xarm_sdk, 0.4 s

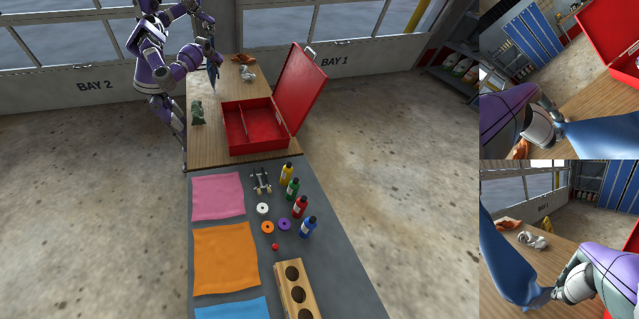R 375 -180 1135, -21 44 -87, 97 23 -12, 0, tips 15 40 125, 17 50 125, 6 45 63, -10 43 56. L 386 15 1246, 5 1 -100, -99 11 -5, 0, tips 13 -43 122, 21 -51 124, 6 -45 63, -10 -43 56. Base. Camera 312 -1496 1734, 10 64 -76, 98 -18 -2
right.set_servo_cartesian([375.3, -180.5, 1134.7, -172.2, -28.4, 99.8])
right.set_gripper_position(0)
right.move_thumb(14.8, 40.0, 124.9)
right.move_index(17.1, 50.4, 125.4)
right.move_middle(6.3, 44.7, 62.9)
right.move_ring(-9.9, 42.6, 55.6)
left.set_servo_cartesian([386.3, 15.0, 1245.8, -177.2, 1.1, -96.5])
left.set_gripper_position(0)
left.move_thumb(12.9, -43.1, 122.2)
left.move_index(21.5, -51.3, 124.0)
left.move_middle(6.3, -44.8, 62.8)
left.move_ring(-10.0, -43.1, 55.8)
base.move(0.0, 0.0, 0.0)

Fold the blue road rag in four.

right.set_servo_cartesian([374.7, -197.8, 1157.0, -174.3, -18.8, 97.0])
right.move_thumb(17.1, 62.8, 115.4)
right.move_index(20.6, 29.3, 115.9)
right.move_middle(6.3, 44.4, 63.5)
right.move_ring(-9.9, 42.7, 55.6)
left.set_servo_cartesian([382.1, 16.4, 1233.1, -179.9, 0.0, -90.5])
left.move_thumb(17.2, -56.5, 116.3)
left.move_index(19.7, -37.2, 117.1)
left.move_middle(6.3, -44.7, 62.8)
left.move_ring(-10.0, -42.3, 56.3)
base.move(0.0, -0.1, 0.0)
